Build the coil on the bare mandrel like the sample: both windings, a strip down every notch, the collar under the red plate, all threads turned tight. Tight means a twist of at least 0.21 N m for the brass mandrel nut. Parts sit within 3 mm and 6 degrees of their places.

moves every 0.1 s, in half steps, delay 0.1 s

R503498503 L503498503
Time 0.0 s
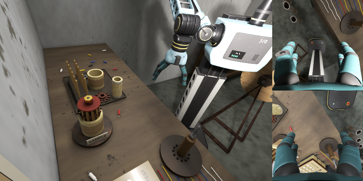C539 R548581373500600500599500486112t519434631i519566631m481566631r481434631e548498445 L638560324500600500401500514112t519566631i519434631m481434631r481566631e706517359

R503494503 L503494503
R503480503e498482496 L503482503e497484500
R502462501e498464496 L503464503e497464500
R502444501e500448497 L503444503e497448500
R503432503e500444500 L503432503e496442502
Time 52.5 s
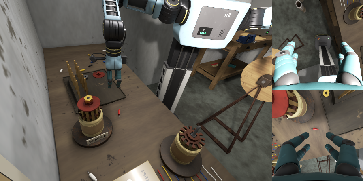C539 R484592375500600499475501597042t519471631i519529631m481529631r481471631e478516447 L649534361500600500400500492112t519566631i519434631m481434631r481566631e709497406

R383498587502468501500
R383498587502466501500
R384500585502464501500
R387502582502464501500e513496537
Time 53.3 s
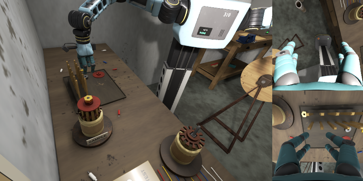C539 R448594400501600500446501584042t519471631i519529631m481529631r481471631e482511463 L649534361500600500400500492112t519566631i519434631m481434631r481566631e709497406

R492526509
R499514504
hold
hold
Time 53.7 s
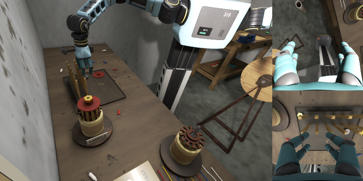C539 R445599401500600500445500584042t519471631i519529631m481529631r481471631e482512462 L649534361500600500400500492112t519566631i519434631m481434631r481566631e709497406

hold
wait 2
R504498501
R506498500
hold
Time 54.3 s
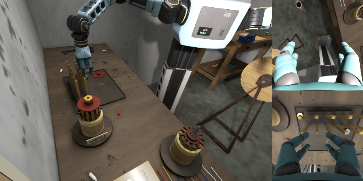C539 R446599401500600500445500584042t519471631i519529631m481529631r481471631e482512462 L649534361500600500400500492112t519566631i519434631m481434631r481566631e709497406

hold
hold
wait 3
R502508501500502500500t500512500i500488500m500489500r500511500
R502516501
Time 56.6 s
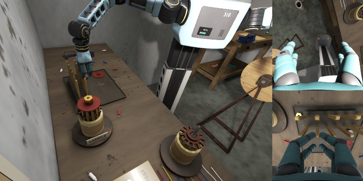C539 R446604401500600500446500584008t519488631i519512632m481511631r481489631e481513460 L649534361500600500400500492112t519566631i519434631m481434631r481566631e709497406

Rt499500500i500499500m500494500r500506500
Rt500505497i500492496m500495497r500506497
Rt500510495i500483492m500488493r500513493
Rt500516492i500476487m500480488r500520488
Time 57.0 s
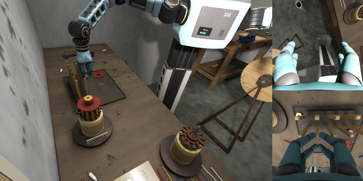C539 R446604401500600500446500584006t519489631i519511632m481507631r481494631e481513460 L649534361500600500400500492112t519566631i519434631m481434631r481566631e709497406

Ri500476487m500480488r500519488
R503490503
R503470503m500481489
R503448503
R503426503500498500500e509488521
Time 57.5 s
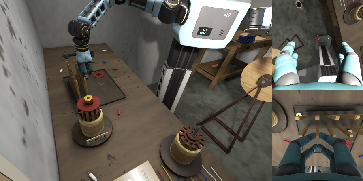C539 R446603401500600500446500584004t519490630i519510631m481505630r481495630e481513460 L649534361500600500400500492112t519566631i519434631m481434631r481566631e709497406

R503408503500496500500e512486526
R506388500500490500500e512484523
R517380493500486500500e513482522
R546386477501482498500
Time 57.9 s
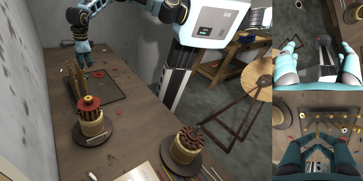C539 R446589401500600500444500583004t519490630i519510631m481505630r481495630e483510464 L649534361500600500400500492112t519566631i519434631m481434631r481566631e709497406

R576404458501478498500
R602428443500472500500
R617450435500468500500
R624466430500466500500
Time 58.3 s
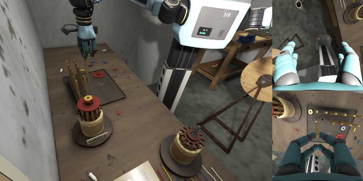C539 R456573395500600500435500576004t519490630i519510631m481505630r481495630e484507466 L649534361500600500400500492112t519566631i519434631m481434631r481566631e709497406

R628476428501468498500e480516456
R629482427501470498500
R631484428500472497500
R631486428498472499500
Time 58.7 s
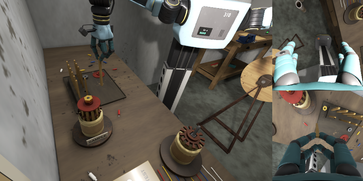C539 R476568383499600501422499563004t519490630i519510631m481505630r481495630e482509459 L649534361500600500400500492112t519566631i519434631m481434631r481566631e709497406

R631486428498474499500
R631486428498474499500
R629486427500472497500
R629486427500470497500
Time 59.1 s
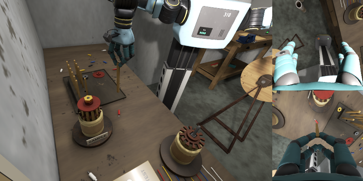C539 R497566371499600500414499550004t519490630i519510631m481505630r481495630e478514445 L649534361500600500400500492112t519566631i519434631m481434631r481566631e709497406

R629486427498468499500
R631486428498468499500
R630484429498468499500e549564357
R630484429498468499500e565544358
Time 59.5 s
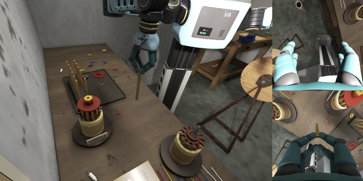C539 R517564359499600501406499535004t519490630i519510631m481505630r481495630e480527423 L649534361500600500400500492112t519566631i519434631m481434631r481566631e709497406

R630484429498466499500e573522370
R631486428500464500500e578494379
R630486429497462500500e584472390
R627488430497458500500t500514494i499476487e582454405
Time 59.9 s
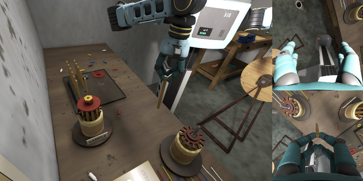C539 R538562347500600501401500516004t519490630i519510631m481505630r481495630e491532401 L649534361500600500400500492112t519566631i519434631m481434631r481566631e709497407

R620492434497460500500e586452416
R608500440497470500500e584464427
R588510450e575482443
R557524467e546498468
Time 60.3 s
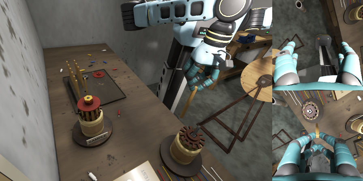C539 R558560335499600501400499495004t519490631i519510631m481505630r481495630e505525386 L649534361500600500400500492112t519566631i519434631m481434631r481566631e709497407

R527532484i499476487
R508526497i499476486
R500514503i499476486
Ri499476487
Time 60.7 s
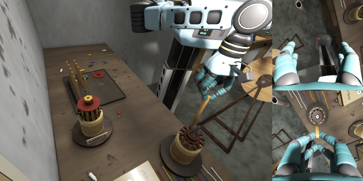C539 R566564331499600500400499492004t519490631i519510631m481505630r481495630e511525382 L650535361500600500400500492112t519566631i519434631m481434631r481566631e709497407

Ri499476487
Ri499476487
Ri499476487
Ri499476487
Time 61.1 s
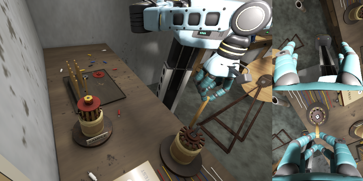C539 R566565331500600500400499492004t519490631i519510631m481505630r481495630e510526382 L649534361500600500400500492112t519566631i519434631m481434631r481566631e709497407

R497498503i498476487
Ri498476487
R497500503i498476487
Ri498476487
Ri498476487
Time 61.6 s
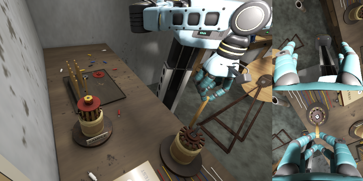C539 R565565331500600500400500492004t519490631i519510631m481505630r481495630e510526382 L649534361500600500400500492112t519566631i519434631m481434631r481566631e709497407

Ri498476487
Ri498476487
Ri498476487
Ri498476487
Ri498476487
Ri498476487
Ri498476487
Ri498476487
Ri498476487
Ri498476487
Ri498476487
R500500503i498476487
R499508502i498476487
R500518500500500503500i498476487
R500530500i498476487
R502540501i498476487
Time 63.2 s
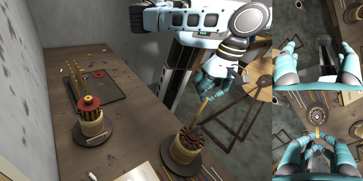C539 R565566331499600500400499492004t519490631i519510631m481505630r481495630e510526382 L649534361500600500400500492112t519566631i519434631m481434631r481566631e709497407

R500550503i498476487
R500558503i498476487
R500566503i498476487
R500578503i498476487
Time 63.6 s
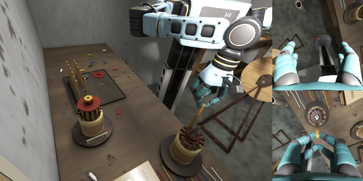C539 R565574331498600500400498492004t519490631i519510631m481505630r481495630e510529382 L649534361500600500400500492112t519566631i519434631m481434631r481566631e709497407

R500590503i498476487
R499598502i498476487
R499590504i498476487
R499576504i497476487
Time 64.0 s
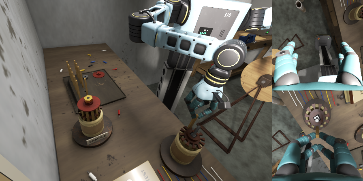C539 R565588331498600500400498492004t519490631i519510631m481505630r481495630e510534383 L649534361500600500400500492112t519566631i519434631m481434631r481566631e709497407

R499558504i497476487
R500542503i497476487
R500524503i497476487
Ri497476487
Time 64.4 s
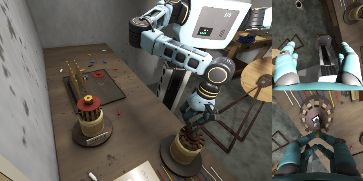C539 R565599331498600500400498492004t519490631i519510631m481505630r481495630e511539384 L649534361500600500400500492112t519566631i519434631m481434631r481566631e709497407

Ri497476487
R500500503i497476487
Ri497476487
Rt501513494i497478488m500483490r500517490
Rt500506498i499490496m500492496r500508496
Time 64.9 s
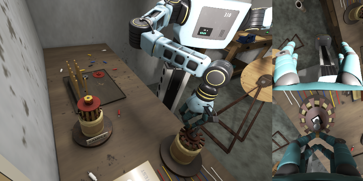C539 R565601331498600500400498492004t519490631i519510631m481505630r481495630e511539384 L649534361500600500400500492112t519566631i519434631m481434631r481566631e709497407

Rt500499500i500501500m500501500r500499500
Rt499497500i500503500m500503500r500497500
Rt500496500i500504500m500504500r500496500
R500484503t500494500i500506499m500508500r500492500
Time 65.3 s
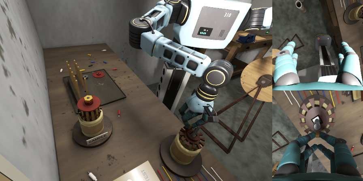C539 R565601331498600500400498492008t519488631i519512632m481507630r481493630e511539384 L649534361500600500400500492112t519566631i519434631m481434631r481566631e709497407

R500464503m500508501r500492501
R482448511t500498500i500503500
R457446526
R427456542500510500500m500502500r500498500
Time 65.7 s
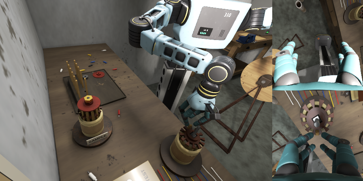C539 R565597331498600500400498492019t519482631i519517631m481515631r481485631e510538384 L649535361500600500400500492112t519566631i519434631m481434631r481566631e709497407

R405472555500526500500
R388486562500536500500
R380494568501540498500r500499500
R376498570501540498500
